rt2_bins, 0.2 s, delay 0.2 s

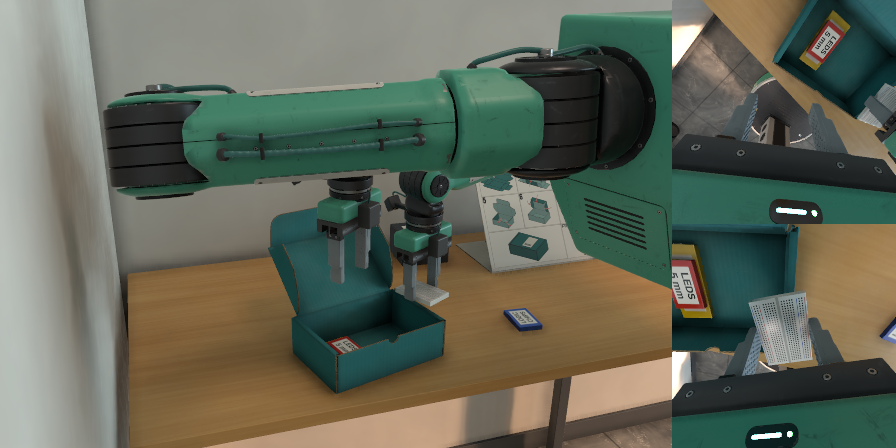R 462 103 119, 0 -1 -100, 24 -97 1, 54. L 397 297 228, 0 0 -100, 43 -90 0, 59. Base. Camera -419 788 649, 82 -47 -34, -50 -87 0

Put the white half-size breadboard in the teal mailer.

0 132 139 96 128 128 121 153 128 128 128 128 128 128 118 128 128 128
